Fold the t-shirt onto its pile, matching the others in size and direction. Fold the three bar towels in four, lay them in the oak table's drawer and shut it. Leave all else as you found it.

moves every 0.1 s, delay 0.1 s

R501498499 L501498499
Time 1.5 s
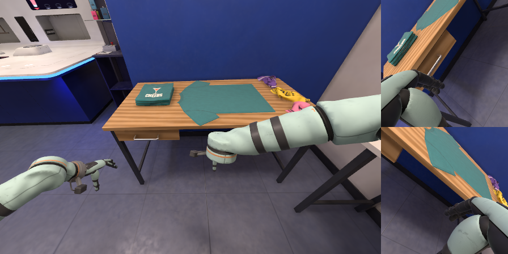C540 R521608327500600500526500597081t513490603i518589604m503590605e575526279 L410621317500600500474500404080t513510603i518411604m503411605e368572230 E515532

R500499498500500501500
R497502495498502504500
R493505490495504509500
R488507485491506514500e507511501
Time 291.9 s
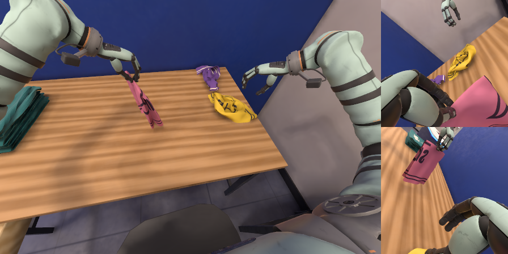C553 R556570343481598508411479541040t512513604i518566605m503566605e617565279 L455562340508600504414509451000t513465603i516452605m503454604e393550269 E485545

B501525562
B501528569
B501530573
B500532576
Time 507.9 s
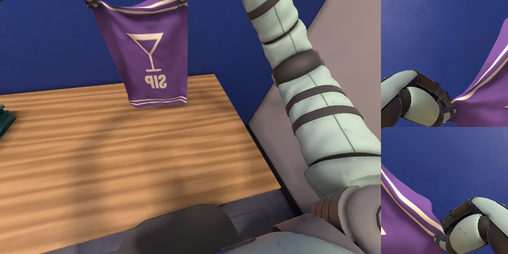C553 R493520369484593534460462584000t513536602i518548605m503548604e562537317 L441520356498593537506538407000t515463602i517451605m503451605e407539278 E485545

hold
hold
hold
hold
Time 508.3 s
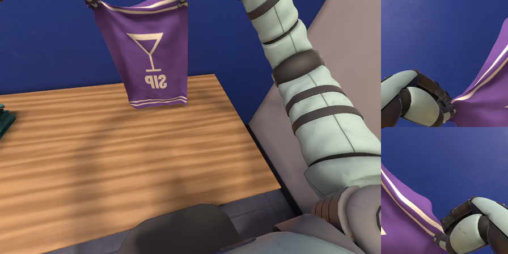C553 R493520369484593534460462584000t513536602i518548605m503548604e562537317 L441520356498593537506538407000t515463602i517451605m503451605e407539278 E485545

hold
hold
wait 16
R499499507 L497499507
R497500517 L495500516
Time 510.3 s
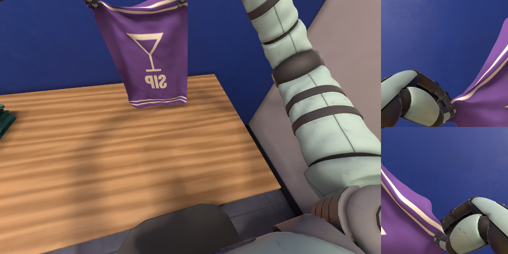C553 R493520369484593534460462584000t513536602i518548605m503548604e562537317 L441520356498593538506538408000t515463602i517451605m503451605e407538279 E485545

R496502521 L494502520
R496504520 L493504520
R497506517 L494506517
R498507513 L496508513
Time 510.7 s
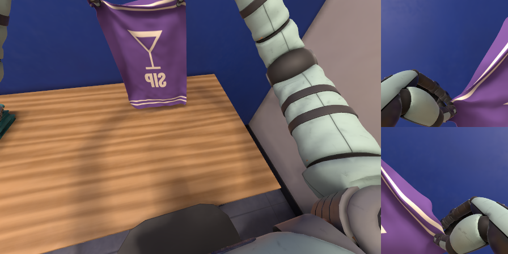C553 R491522378484593534460463584000t513536602i518548605m503548604e558537317 L438522365498593537506537407000t515463602i517451605m503451605e411538280 E485545

R499510507500500499500 L498511506499500500500
R499515501498500499500 L499515501498500500500
R500521497497500499500 L500520497497500500500
R502525494496500498500 L502525494496500500500
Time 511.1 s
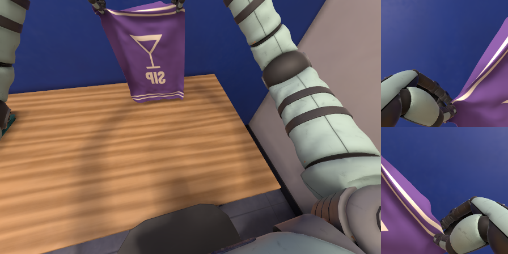C553 R490529381485594532460465585000t513536602i518548605m503548604e558541318 L437528368498594535506535406000t515463602i517451605m503451605e410541280 E485545

R503524491495500498500 L502525491495500500500
R503522488496500498500 L502522488495500500500
R503520484496500498500 L504519484496500499500
R504519480496500498500 L505519480495500499500
